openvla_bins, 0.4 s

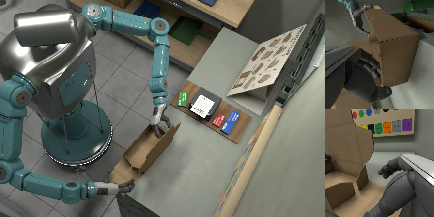R -172 292 1326, 42 -26 87, 89 33 -33, 96, tips 15 -16 121, 21 96 125, 4 98 125. L 23 112 1415, 57 76 31, 59 -64 49, 32, tips 15 -25 124, 21 -72 125, 4 -71 126. Base. Camera 2209, 8 -47 -88

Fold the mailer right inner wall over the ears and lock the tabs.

126 132 124 72 123 115 178 128 136 129 128 116 128 128 115 128 117 121 111 148 109 138 96 128 128 128 128 129 128 128 128 128 128 128 128
